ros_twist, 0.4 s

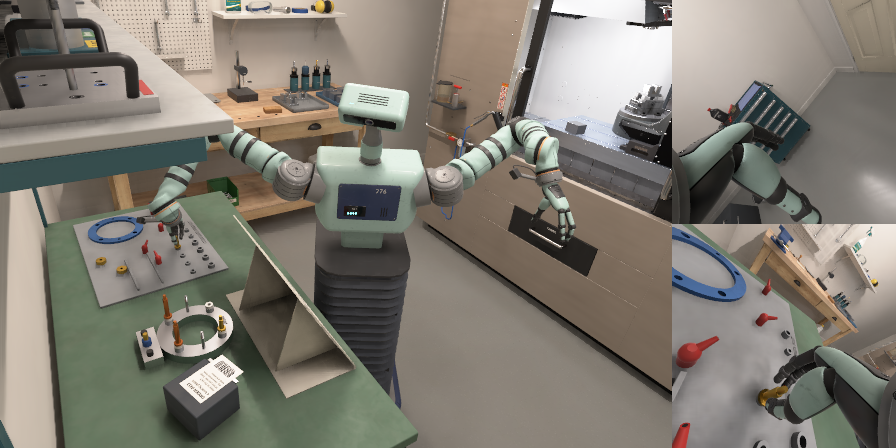R 43 -622 47, 0 0 -100, -100 1 0, 20, tips 13 24 104, 20 56 105, 5 57 105. L 329 448 305, 0 0 -100, -91 -42 0, 81, tips 13 10 103, 18 -89 104, 3 -90 105. Base. Camera 1344 -140 882, -87 3 -50, 1 100 5

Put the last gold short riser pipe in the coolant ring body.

right_twist: {linear: {x: 0.000, y: -0.001, z: -0.004}, angular: {x: 0.00, y: 0.00, z: 0.00}}
right_gripper: {position: 0.021}
right_thumb: {thumb_x: 0.000, thumb_y: -0.004, thumb_z: 0.002}
right_index: {index_x: -0.001, index_y: -0.003, index_z: 0.001}
right_middle: {middle_x: 0.000, middle_y: -0.002, middle_z: 0.002}
left_twist: {linear: {x: 0.000, y: 0.000, z: 0.000}, angular: {x: 0.00, y: 0.00, z: 0.00}}
left_gripper: {position: 0.081}
left_thumb: {thumb_x: 0.000, thumb_y: 0.000, thumb_z: 0.000}
left_index: {index_x: 0.000, index_y: 0.000, index_z: 0.000}
left_middle: {middle_x: 0.000, middle_y: 0.000, middle_z: 0.000}
cmd_vel: {linear: {x: 0.000, y: 0.000}, angular: {z: 0.000}}
